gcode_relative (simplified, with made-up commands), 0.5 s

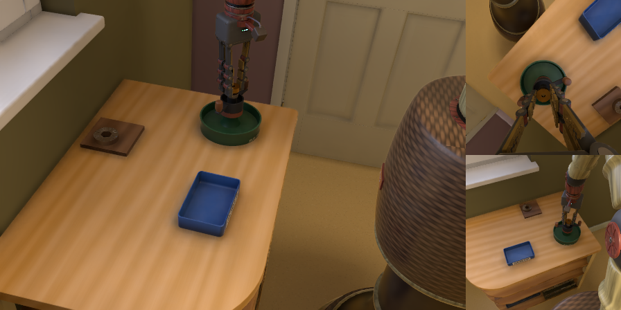R 569 -177 850, 0 -1 -100, 64 77 0, 29. Base. Camera 349 854 1479, 15 -76 -63, -97 -25 7

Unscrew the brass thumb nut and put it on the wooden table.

G91 G1 X0.3 Y-0.2 Z0.2 A0.3 B0.0 C57.2 S20.1
